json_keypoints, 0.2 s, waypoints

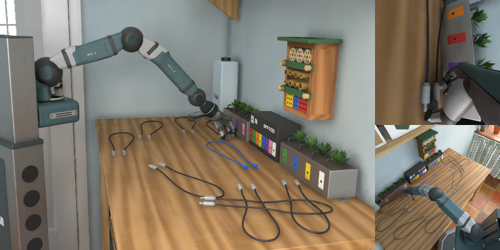R 674 -409 0, 3 -54 -84, 100 6 0, 17, tips 17 25 106, 17 69 108, 6 43 74. Base. Camera -799 -1538 479, 71 67 -22, 69 -73 2
{"arm": {"points": [670.5, -343.8, 100.4, 656.1, -410.2, -0.2, 692.8, -408.1, -0.1], "thumb": [16.9, 24.6, 106.2], "index": [17.0, 69.5, 107.6], "middle": [6.4, 43.3, 74.0]}, "base": [0.0, 0.0, 0.000]}

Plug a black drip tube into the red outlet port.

{"arm": {"points": [670.9, -344.0, 100.3, 659.9, -410.2, -0.3, 689.4, -408.5, -0.3], "thumb": [17.9, 29.6, 106.2], "index": [18.0, 64.5, 107.7], "middle": [6.3, 43.3, 73.9]}}
